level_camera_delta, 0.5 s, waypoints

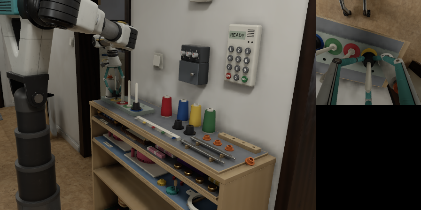R -223 396 1602, 7 100 5, -37 -2 93, 29, tips 0 -20 199, 19 11 199, -18 11 199. Base. Camera 477, 1 28 96, 100 -3 0

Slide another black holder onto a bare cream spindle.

R500519500500500500485t500513496i483490494m517490494 B500500500
